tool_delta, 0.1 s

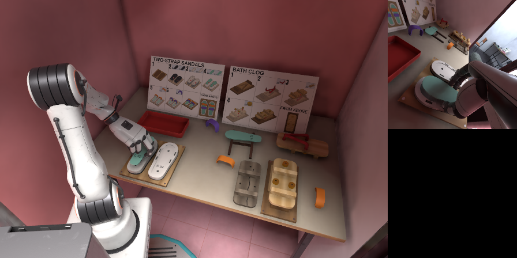R -275 835 763, 3 100 0, 92 -2 -39, 48, tips 22 31 177, 33 100 179, 9 100 178, -14 61 79, -31 59 73. Base. Camera 902, -3 68 73, 100 4 0

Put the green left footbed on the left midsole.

R498497504502498500486t501511498i499494499m500496499r500500500l501500501 B500500500
